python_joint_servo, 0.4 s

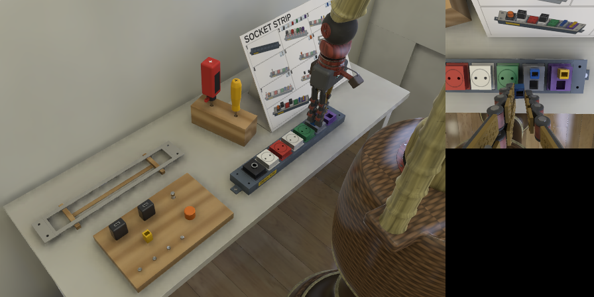R joints -1 4 49 111 3 15 -21, 404 12 96, 0 1 -100, 33 -94 -1, 15. Torso joints 260. Base. Camera -268 649 879, 62 -31 -72, -44 -90 0
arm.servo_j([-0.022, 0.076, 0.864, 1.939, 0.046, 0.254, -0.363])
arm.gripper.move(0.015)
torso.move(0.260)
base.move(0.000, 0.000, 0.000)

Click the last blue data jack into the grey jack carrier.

arm.servo_j([0.039, 0.105, 0.870, 1.912, 0.002, 0.242, -0.334])
arm.gripper.move(0.008)
